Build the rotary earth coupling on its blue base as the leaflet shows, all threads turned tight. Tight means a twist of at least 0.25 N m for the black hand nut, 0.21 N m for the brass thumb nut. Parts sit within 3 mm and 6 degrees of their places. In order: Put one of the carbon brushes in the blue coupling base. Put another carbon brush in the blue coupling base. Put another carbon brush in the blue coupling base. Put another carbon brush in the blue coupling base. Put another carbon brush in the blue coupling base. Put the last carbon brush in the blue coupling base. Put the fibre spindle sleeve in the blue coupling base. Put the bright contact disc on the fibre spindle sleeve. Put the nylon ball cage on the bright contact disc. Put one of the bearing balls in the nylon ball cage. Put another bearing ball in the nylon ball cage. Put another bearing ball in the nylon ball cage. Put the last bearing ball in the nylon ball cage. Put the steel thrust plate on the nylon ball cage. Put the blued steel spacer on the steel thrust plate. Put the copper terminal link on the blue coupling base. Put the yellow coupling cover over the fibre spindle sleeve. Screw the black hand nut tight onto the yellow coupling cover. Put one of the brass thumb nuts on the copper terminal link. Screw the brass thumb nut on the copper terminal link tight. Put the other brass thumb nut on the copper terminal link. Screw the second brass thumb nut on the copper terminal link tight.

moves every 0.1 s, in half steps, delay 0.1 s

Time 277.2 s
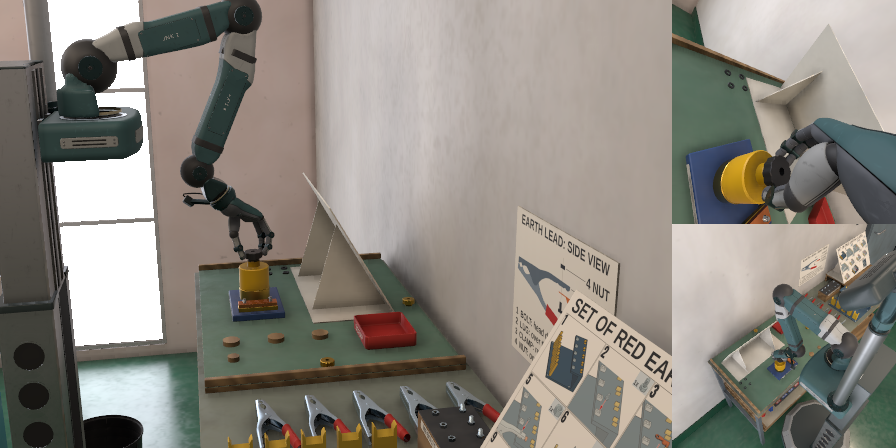C515 R451638712516597479579500562038t515520624i524574626m506573626e450502711

Rt501515496i499493498m500493497
Rt503531490i498485496m500486494
Rt505541484i498479494m499480492
Rt504533488i498483495m499484494
R500500500502504500500t503527492i498486497m500487496
R502498499513520507500t504531489i498484496m500485495
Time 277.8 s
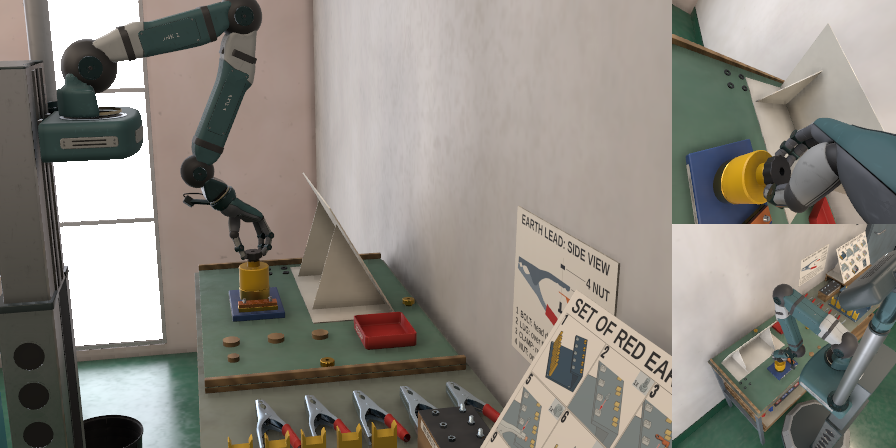C515 R451638712516597479579500562034t514523624i524572625m506572625e450503711

R505498497525540514500t505535487i498482495m500483494
R505498495531550518500t507539484i498480494m499481492
R504498493534552514500t510539484
R504498491534554512500t513539484i497482495
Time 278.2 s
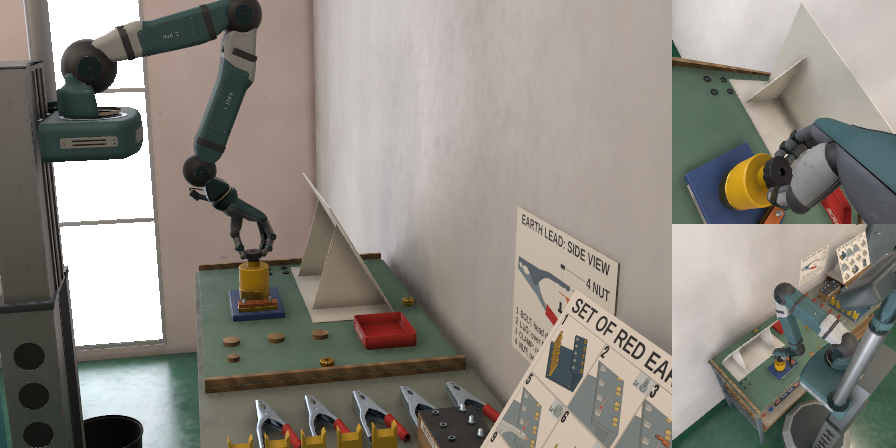C515 R451638712504600491591500542033t508523623i525570625m507572625e450501709

R503498488535554509500t517539484
R501500488536554505500
R501502488534550502500t521539484m499479492
R500502492522532501500
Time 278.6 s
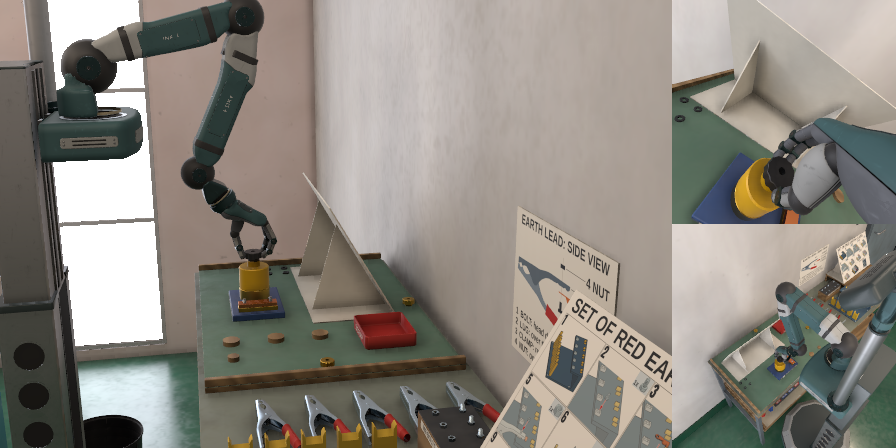C515 R451638712500599516600499506032t505525623i526570625m506573624e452504706

R502500492t521537485i495482494
hold
R501500494502504500500t522538484i494481493m498478492
hold
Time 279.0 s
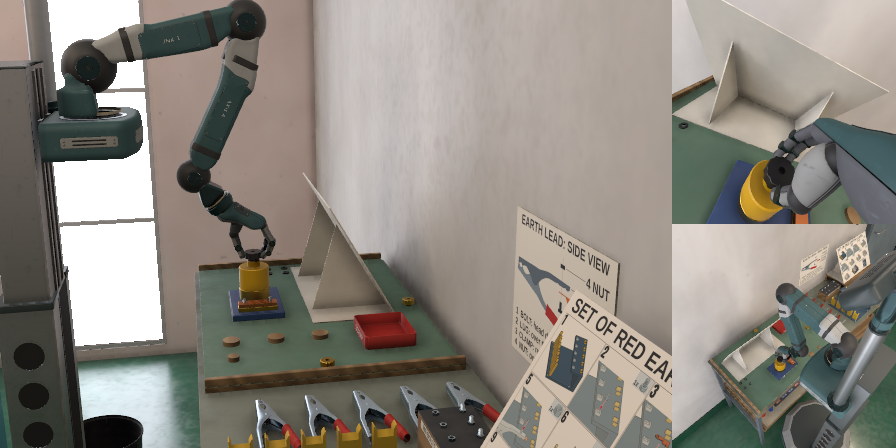C515 R451638712502597525600500493032t507525623i526570625m507574624e452506705

hold
Rt515530490i497485496m499483495
R501500494498498500500t504511498i499495499m500494499
R502500499480476499500t498499500i501501500m501501500
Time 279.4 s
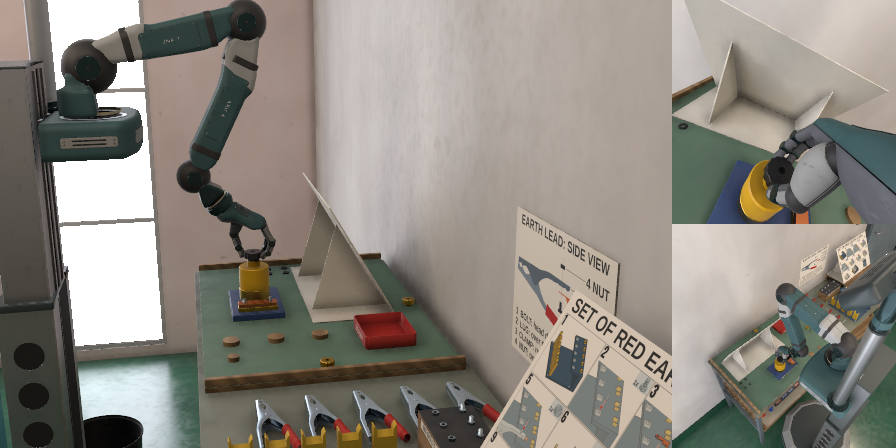C515 R451638712502597526600500492033t511524624i525571625m505573624e452506705

R504500501464452497500t498497500i500503500m501503500
R501500504454436493500t498496499i500505500m501505500
R499500506455432489500t501492500i499507500m500509501
R496500507457432483500t504493500i499504500m500504501
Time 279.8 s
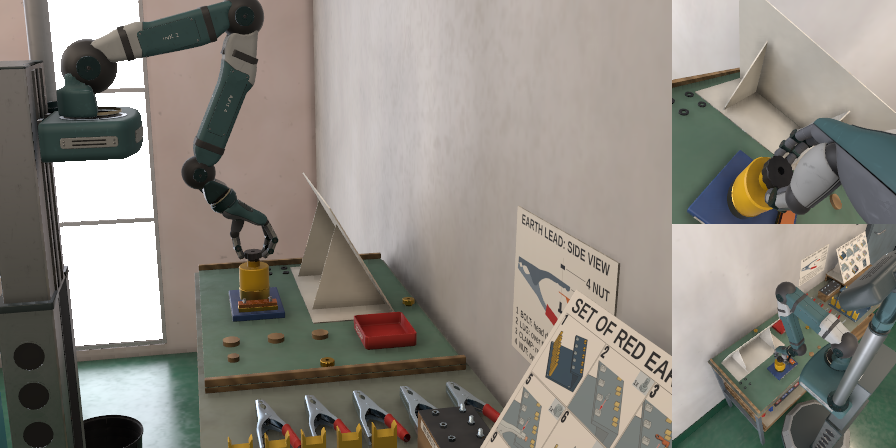C515 R451638712500600504597499522041t510520624i525574625m506576624e451502707

R494500507460436480500t505505501i498494500m500496501
R495500505475458486500t503506501i499495500m500495500
Ri499494500m500495500
Rt501505500i500500499m500494500
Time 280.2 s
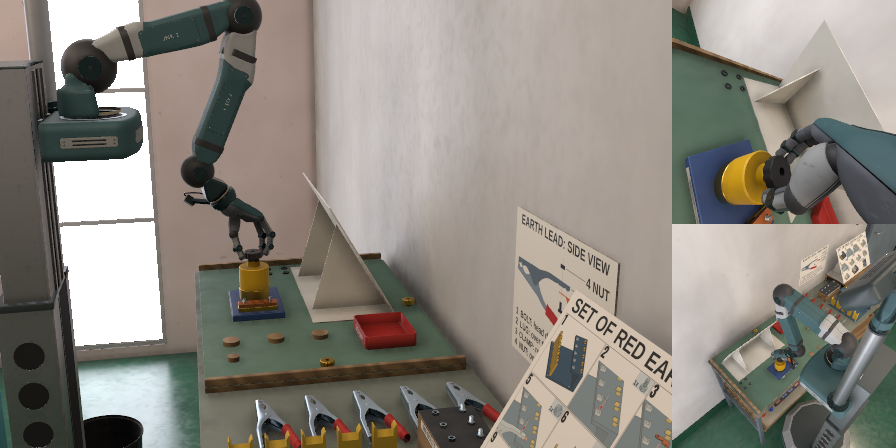C515 R451638712515597480579500561041t514519624i524574626m506577626e450503711

Rt501500500
Ri500501500m500494500
Rt501515497i499492499m500493498
R500500500500500500500t503529491i498486497m500488495
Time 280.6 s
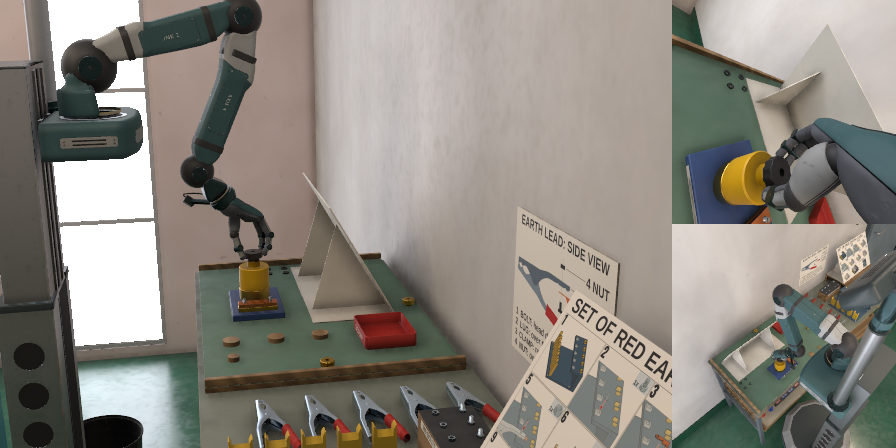C515 R451638712516597480579500562039t515520625i524574625m506573626e450503711

Rt502522494i499490498m500491496
Rt502524493i499489498m500489496
R500500500502504500500t502527492i499487498m500487496
R503498497513522507500t503531490i498485497m499485495
R505498495523540516500t504535487i498483495m499483493
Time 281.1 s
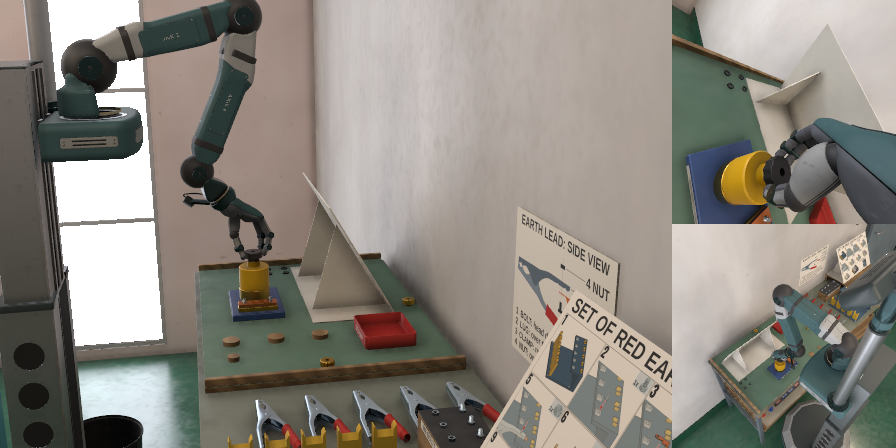C515 R451638712515597480579500561035t515522624i524572625m506573625e450503711

R505498495531550518500t506538485i497481495m499481493
R504498493532552514500t509540483i497481494
R504498491535554510500m500481493
R503498488535554509500t515540484
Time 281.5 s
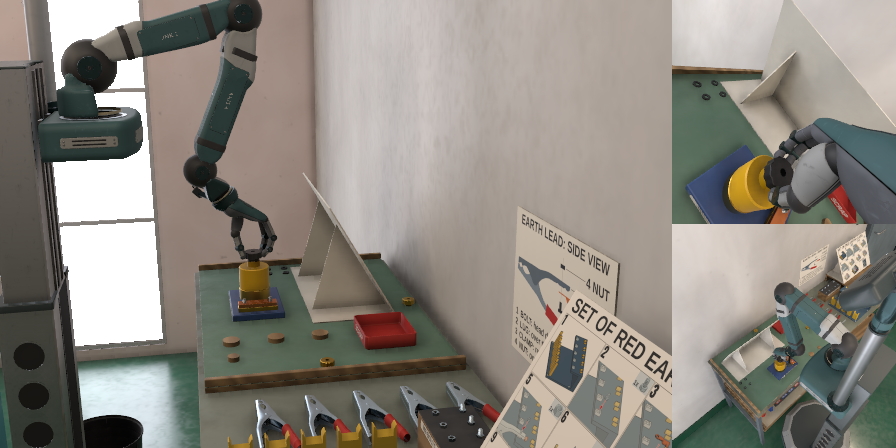C515 R451638712501600497594500533032t506524623i525570625m506572625e450501709

R501500486535554507500t519539484
R501500488534550504500
R500500490522532501500t524538484i496482494m497479491
R500502492508514500500
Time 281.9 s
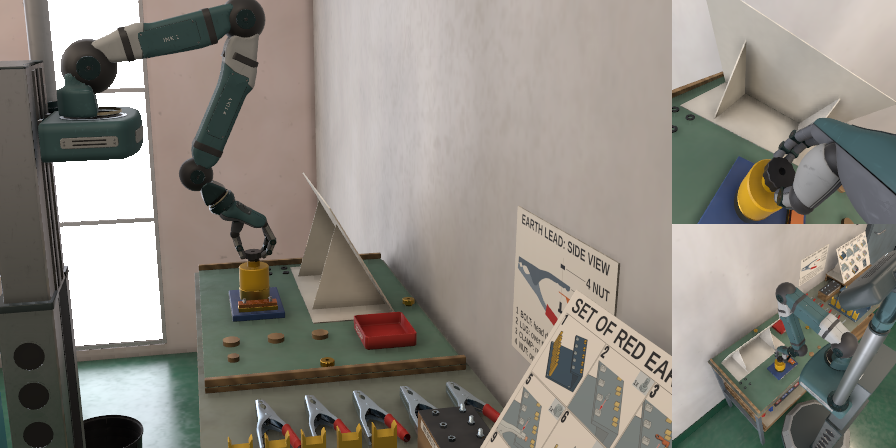C515 R451638712501598522600500497030t501526622i526569625m508574625e452505706

Rt527538484m497478491
R501500494
Rt518529491i496484496m500484495
Rt508510499i498494499m500494499
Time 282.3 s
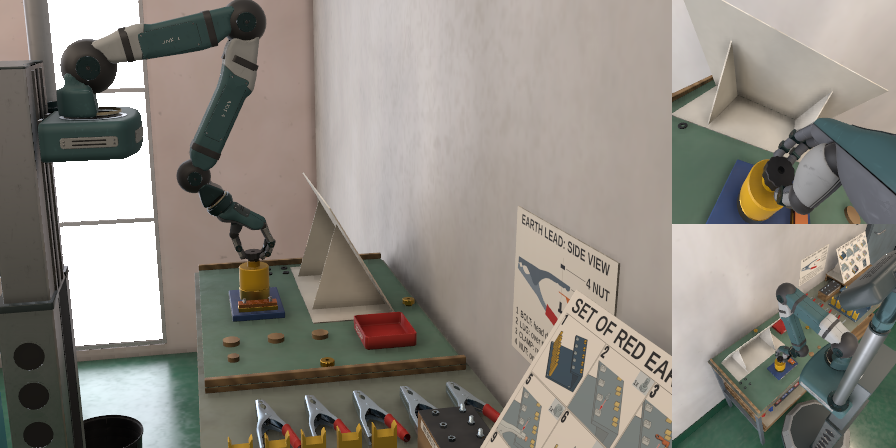C515 R451638712502597525600500492030t502527622i526571625m505573624e452506705

Rt499499500i500501500m500501500
Rt500497500i500503500m500503500
Rt500495500i500505500m500505500
Rt508488501i499508500m501510500
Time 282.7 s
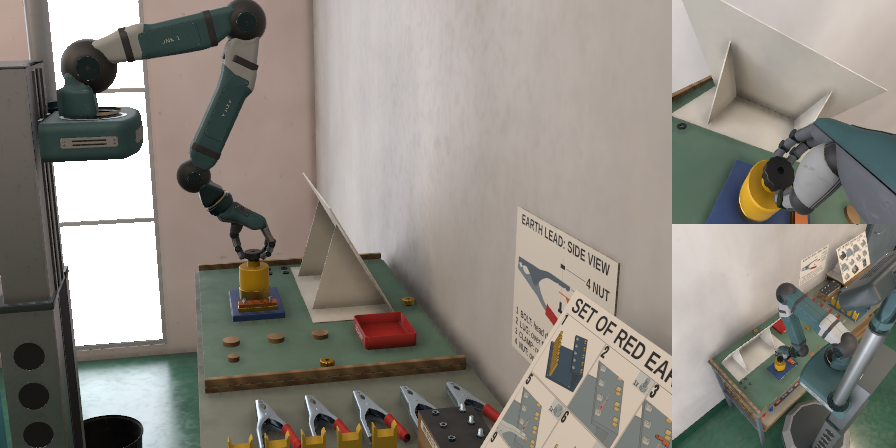C515 R451638712502597526600500492034t501525622i527573625m505574625e453506705

R501496496t512489502i498506500m501505500
R505474489498502500500t511494502i498502500m501500500
R512452476496504499500t508505501i498494500m501496500
R528464445492508498500i499495500m501496501
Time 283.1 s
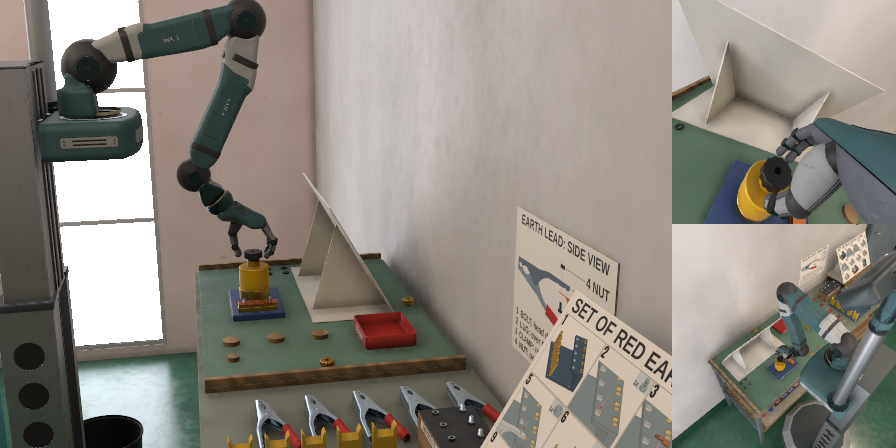C515 R452636710502597525600500491051t511514624i525579625m506581625e452503703

R541494415486512497500i499495500m501496500
R549514399484512498500i500498500m500495500
R552522397484512500500t500503500i500498500m500498500
R549526399484510500500t501513498i500493499m500494499
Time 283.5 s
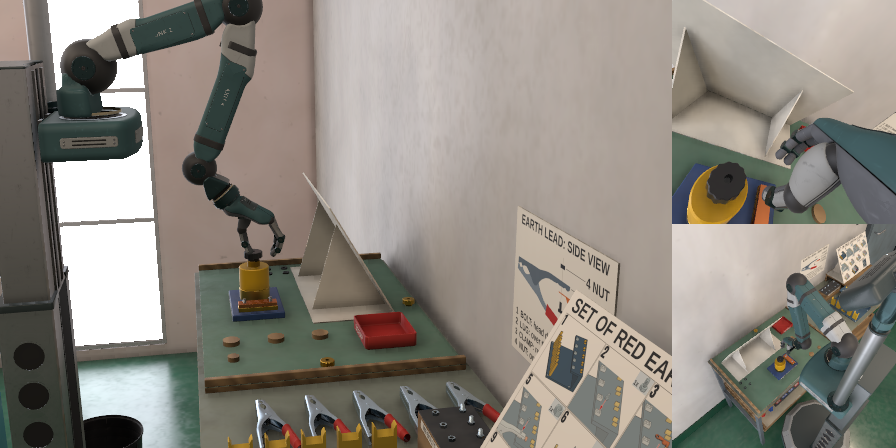C515 R459633695505598517599497484039t515520624i524573625m507576625e452498689

R547528398484508500500t500504500i500497500m500498500
R550528397483506502500t500497500i500502500m500499500
R552528395483506502500
R547530398483504502500i500503500
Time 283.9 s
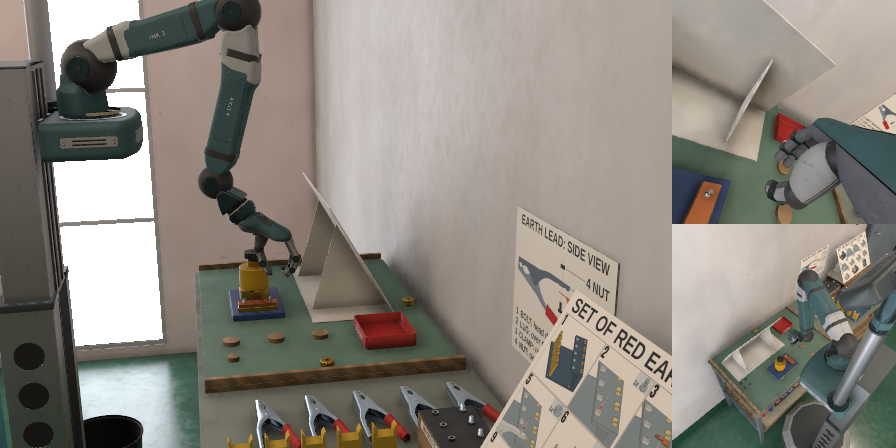C515 R470639674505600505597496478030t515526624i524570625m506572625e453501672

R547532398483502504500
R547534398483500504500
R549534399485498504500
R549536401485498504500
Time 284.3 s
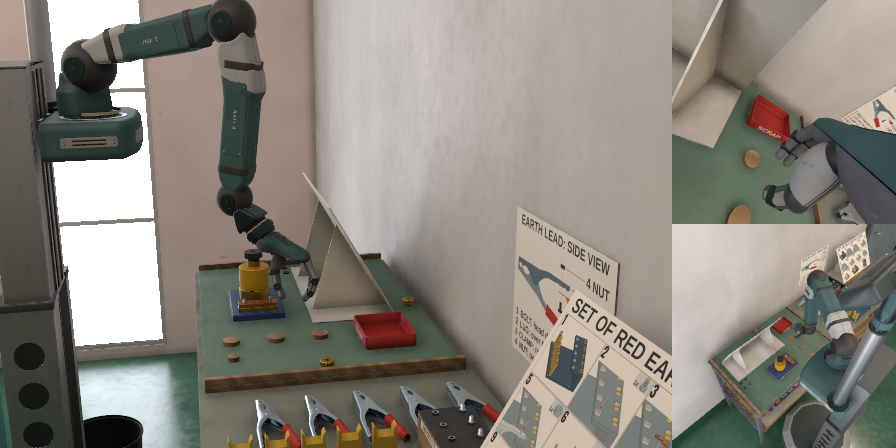C515 R480646653502600493597496477037t515521624i524573625m506573625e451506659

R549534401485496504500
R546536402484496506500
R543534408486494507500
R538528421488494505500
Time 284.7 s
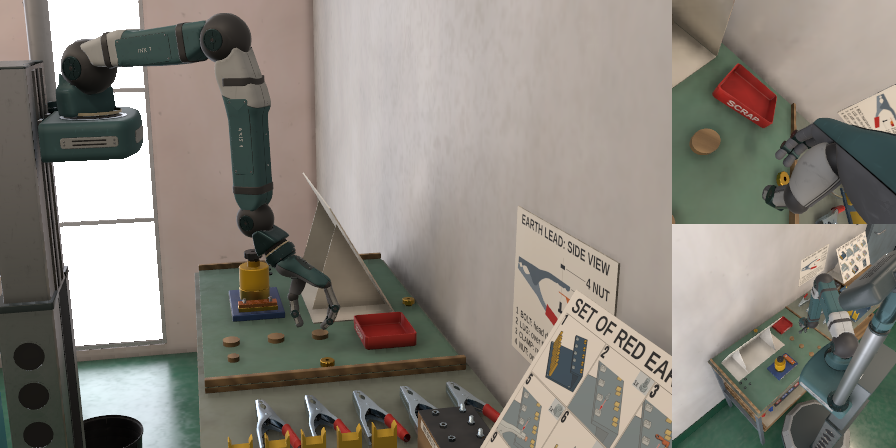C515 R490653632498598483598498480037t515521624i524573625m506573625e449514649

R529522439491496504500
R517512465
hold
hold
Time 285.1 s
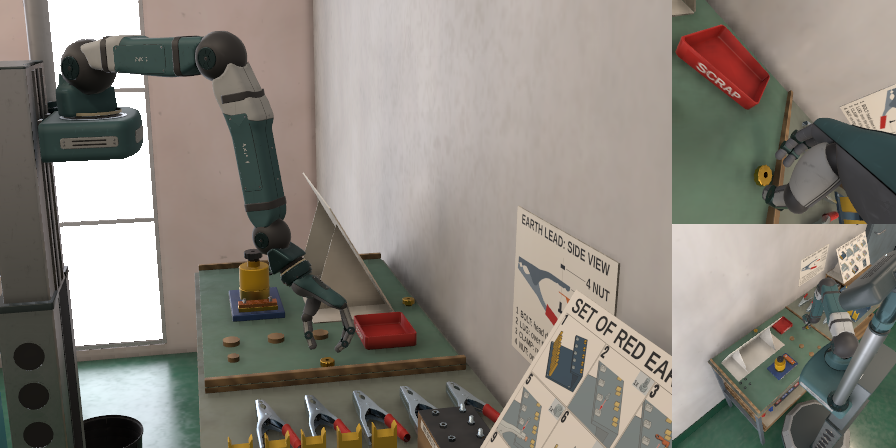C515 R496658619495597476598501482037t515521624i524573625m506573625e448521645

hold
R500516500
R500534502
R500538502
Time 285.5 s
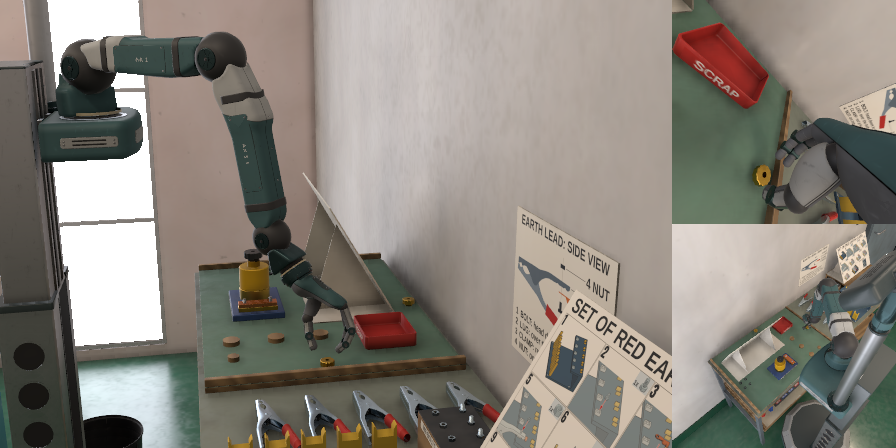C515 R496659619495597476598500482037t515521624i524573625m506573625e448523644

R500530500
R500516500
R500506500
hold
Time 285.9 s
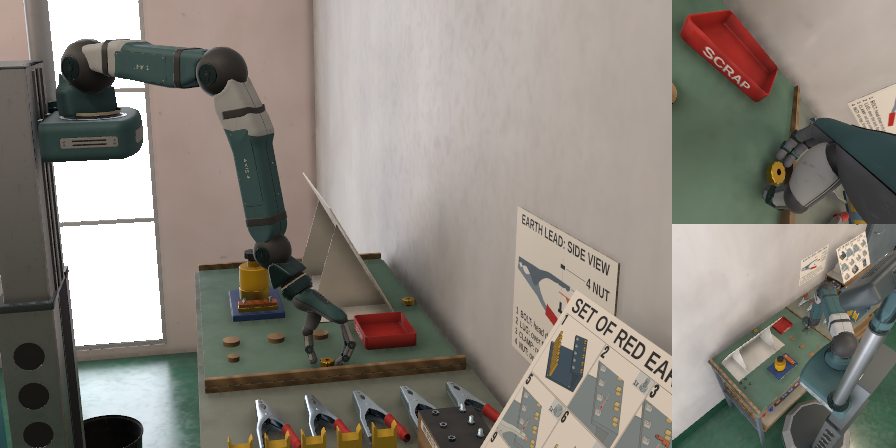C515 R496666619495597476598501482037t515521624i524573625m506573625e448529644

Rt500504500i500496500m500496500
hold
Ri500495500m500495500
Rt500503500i500495500m500495500
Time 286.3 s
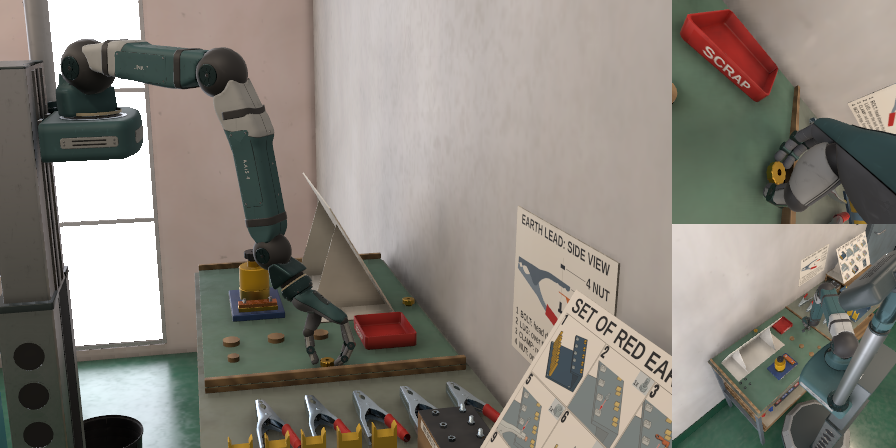C515 R496666619495597476598500482030t515524624i524570625m506569625e448529644

Ri500496500m500496500
Rt500503500i500495500m500495500
Ri500495500m500495500
Rt500499500i500499500m499500500
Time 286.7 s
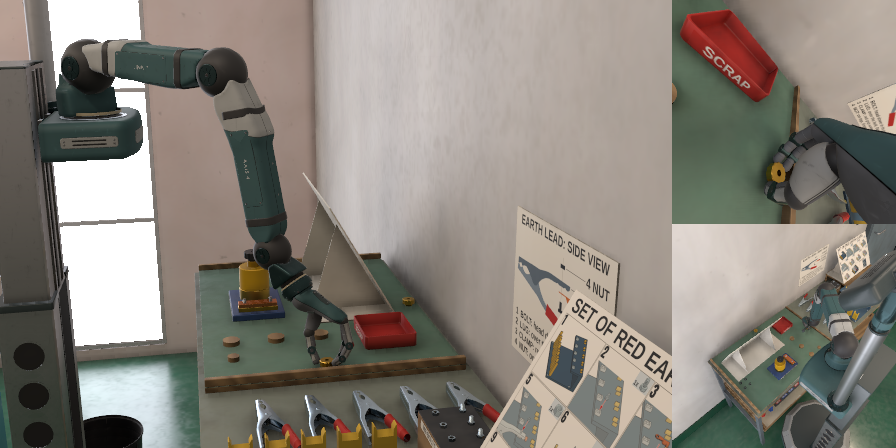C515 R496666619495597476598500482024t515526624i524565626m506564625e448529644

Rt500504499i500499499m500499499
Rt501510498i499497499m500497498
Rt501513497i499495498m500495498
Rm500495498
Ri499493498m500494498
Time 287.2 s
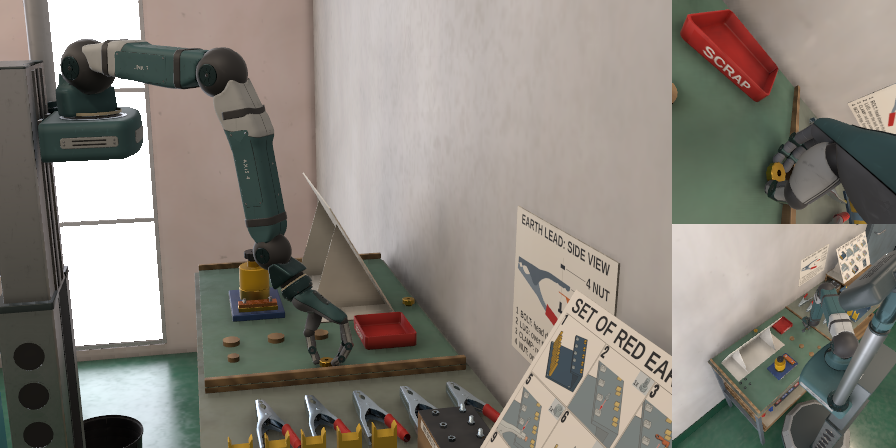C515 R496666619495597476598500482022t515527624i524564625m506564625e448529644

hold
hold
R496478507498498500500i499494499
R491458518
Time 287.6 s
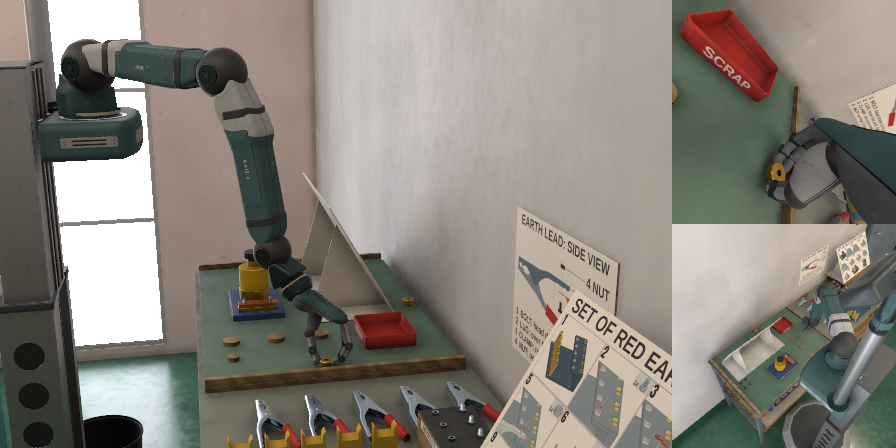C515 R496665619495597476598500482021t516528624i524564625m506563625e448529644

R481452543500494500500
R467460570500490500500
R458470589500486500500
R455480594500484500500
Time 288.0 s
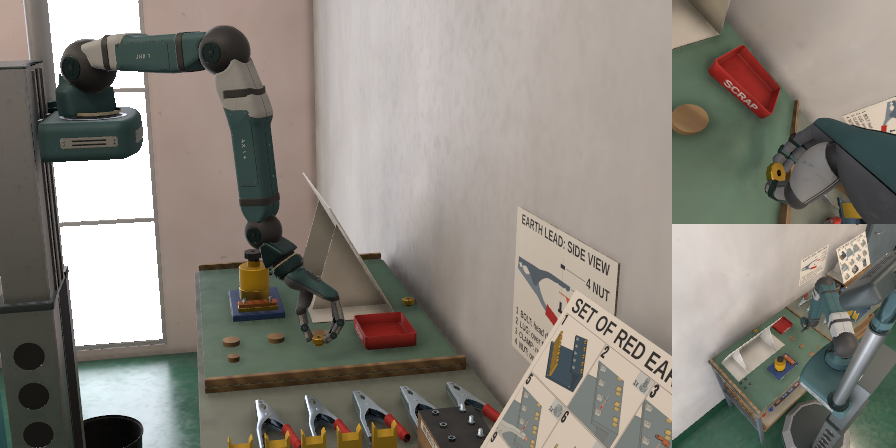C515 R491656630497597475599500488021t516528624i524564625m506563625e449519648

R456484596500484500500
R456486598502482500500
R456486598501480502500
R453486600500478502500
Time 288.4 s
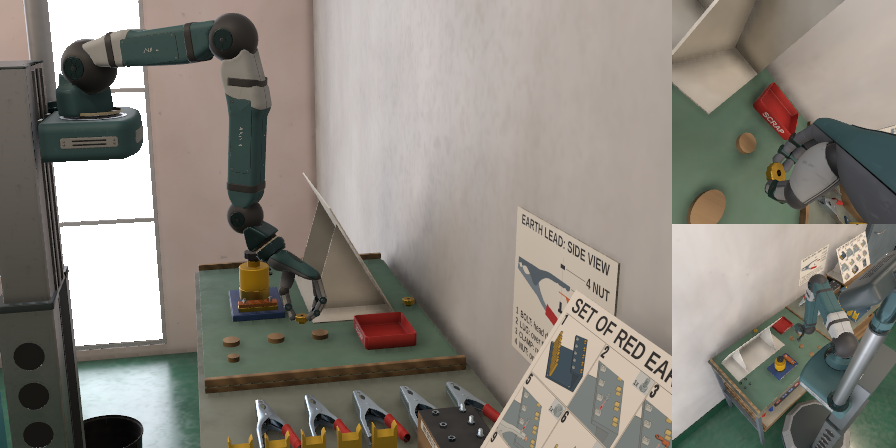C515 R482653650500597475600500501021t516528624i524564625m506563625e452513658

R456486598500478500500
R456486598500478500500
R453486600502476500500
R453488600500474500500
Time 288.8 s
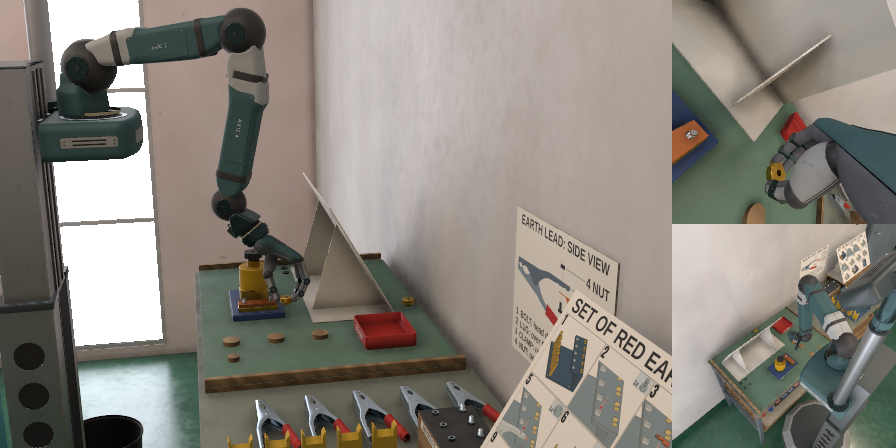C515 R473650670504597475599500517021t516528624i524564625m506563625e455511671

R456494596500472500500
R460502587500474500500
R469516567501480502500
R481528543501488502500
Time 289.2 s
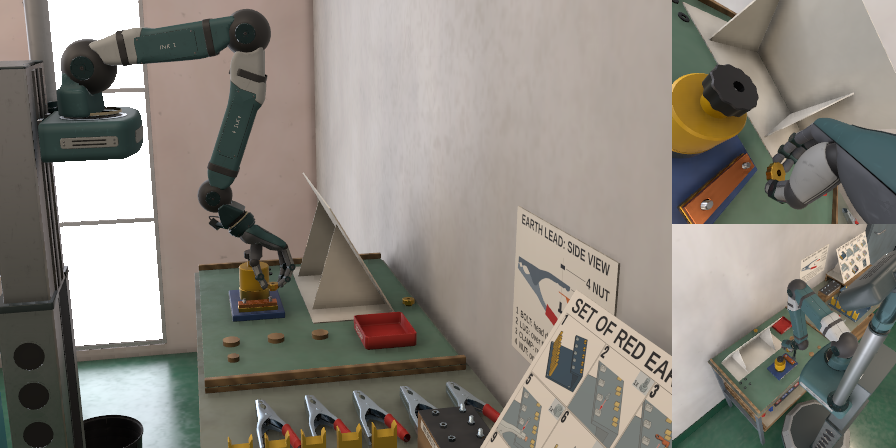C515 R464649688509597476594500535021t516528624i524564625m506563625e456511686

R493520521
hold
hold
R500500502
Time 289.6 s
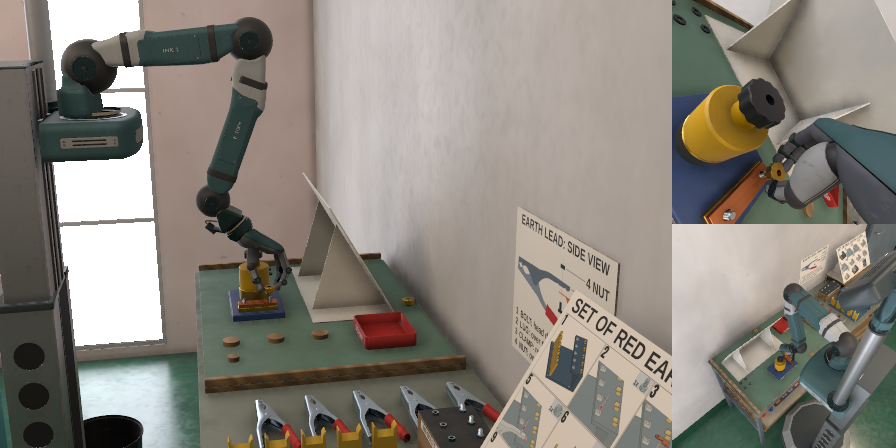C515 R462652692509597477592500538021t516528624i524564625m506563625e457515691

hold
R502504500501502502500
R504508501
R502512500501502502500
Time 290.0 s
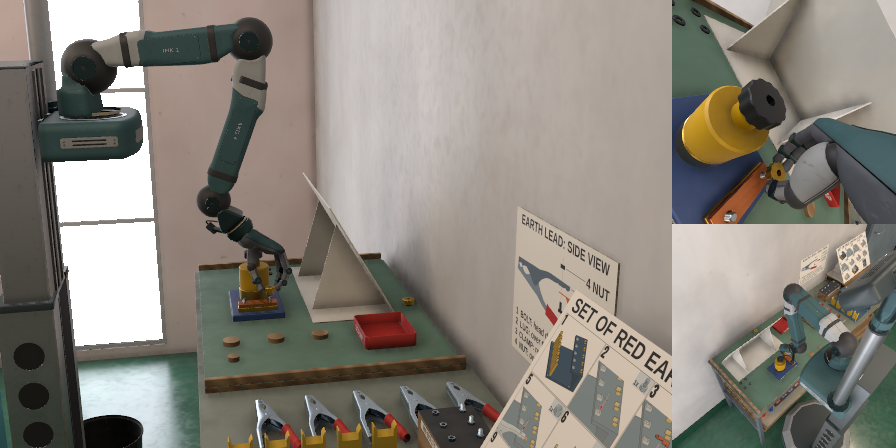C515 R463653692508597478593501538021t516528624i524564625m506563625e457515692

R500512500
R500510500
R500510500
hold
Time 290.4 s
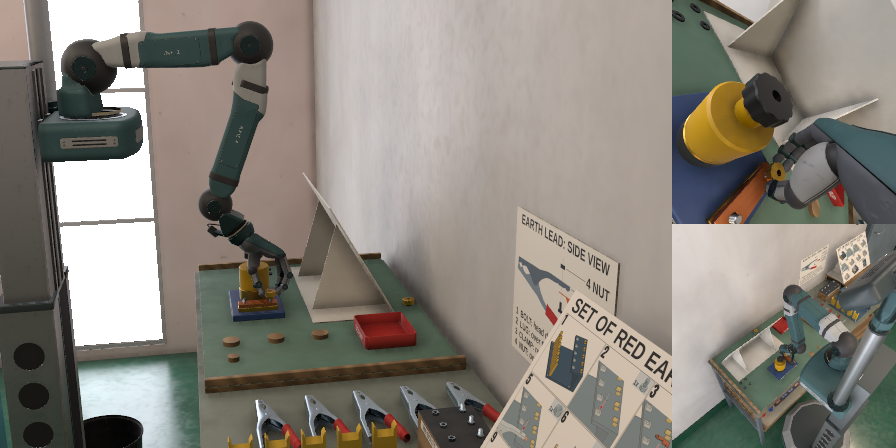C515 R463655693507597478593502537021t516528624i524564625m506563625e457517692

R500502500
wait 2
Rt501506499i500497499m500497499
Rt501500500i500500501m500499500
Rt500498500i500502500m500502500
Rt500497500i500503500m500503500
hold
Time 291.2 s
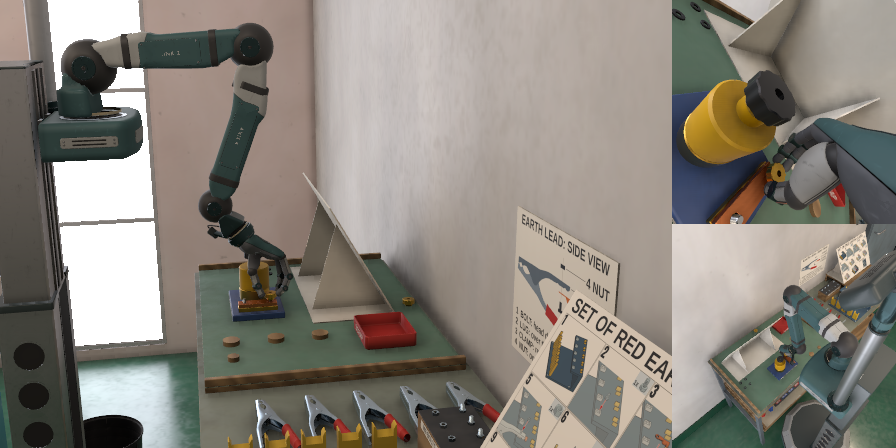C515 R463656693507597478593501537024t515525624i524565626m506565625e457518692

hold
R500500500t500501500i500503500m500502500
Rm500502500
Rt500501500m500502500
hold
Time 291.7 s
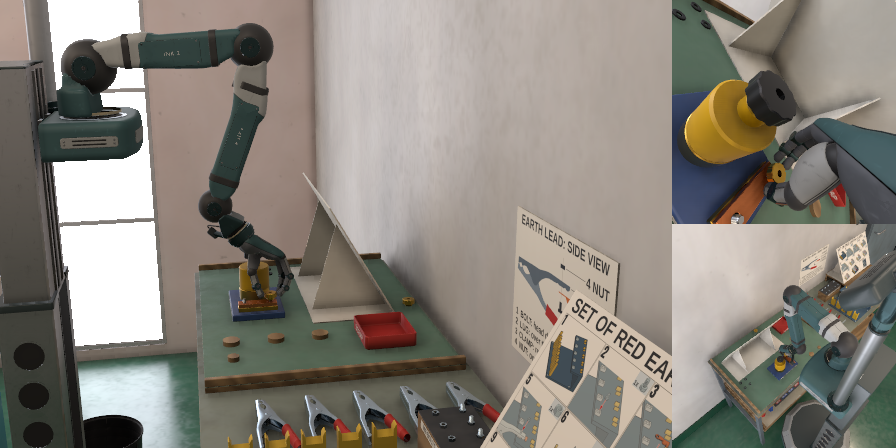C515 R463656693507597478593502537028t515525624i524569626m507568625e457518692

R500500500504506501500m500501500
R500500498510514502500
R501498496514522501500
R501498496516524502500
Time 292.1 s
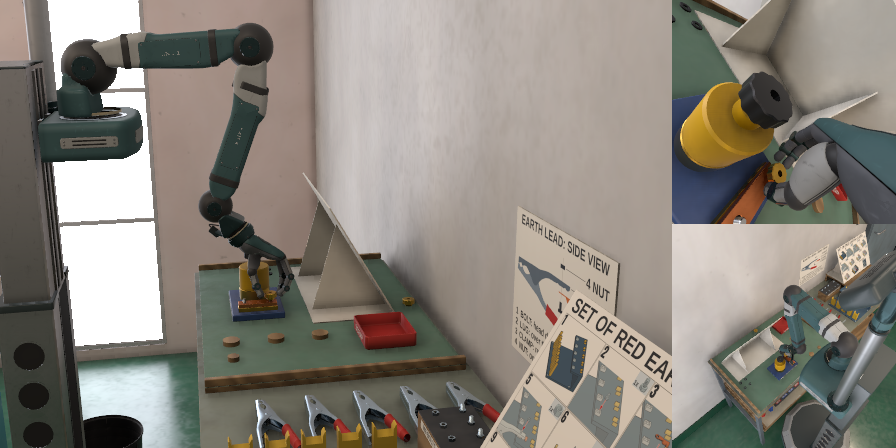C515 R463656693505598482595501531029t515525624i524569626m507569625e457518691

R501500496516524502500
R501500496516524504500
R501500496516524504500
R500500498516522502500
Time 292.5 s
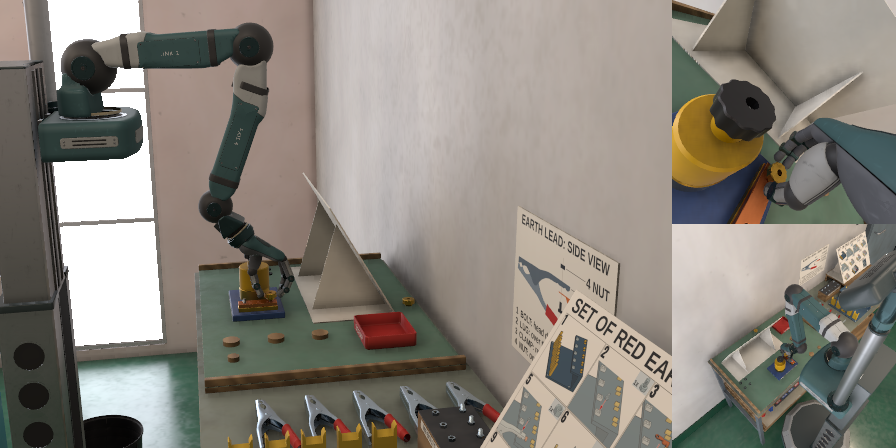C515 R463656692501600494599500514029t515525624i524569626m507569625e457518689

R498500510510512500500
R497500530506498501500
R489500536502490500500
R474500521
